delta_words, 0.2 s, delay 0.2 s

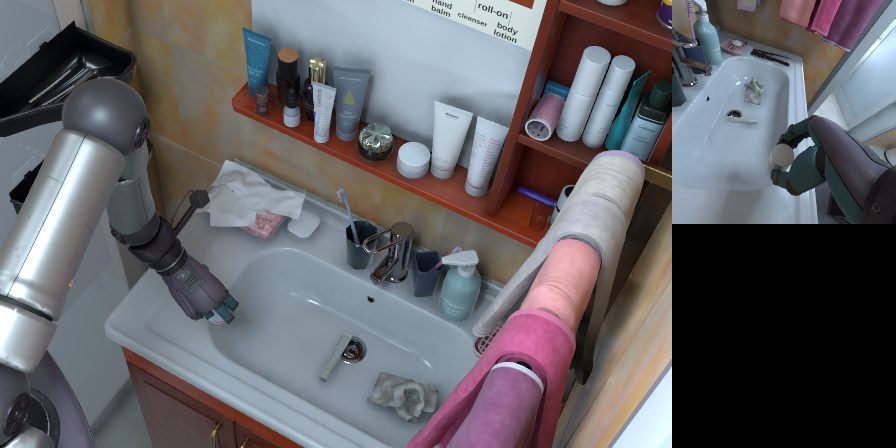R -146 1323 815, 15 95 25, 70 8 -71, 27, tips 15 24 124, 24 66 126, 6 67 125, -9 40 57, -21 40 52. Camera 1542, 3 80 60, 100 -4 0

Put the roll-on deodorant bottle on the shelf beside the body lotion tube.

R right 91 up 85 away 17 tipnear 3 tipleft 11 close 15t503518495i498490497m500492497r499503499l500501499
